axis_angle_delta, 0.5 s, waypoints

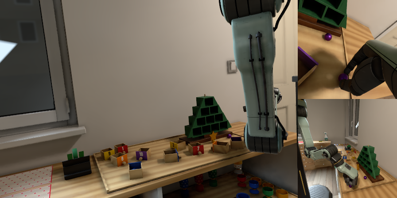R -110 -570 36, 0 0 -100, 1 -100 0, 6, tips 20 39 149, 21 75 150, 8 53 85, -13 48 75. Base. Camera 256 514 391, 15 -98 -10, -99 -14 -10

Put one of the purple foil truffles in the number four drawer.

position: 0.0 -0.1 1.0; gripper: 0.0; thumb: 0.0 0.4 -0.1; index: 0.1 -0.4 -0.1; middle: 0.0 0.0 -0.2; ring: 0.0 0.0 -0.1
base: 0.0 0.0 0.0
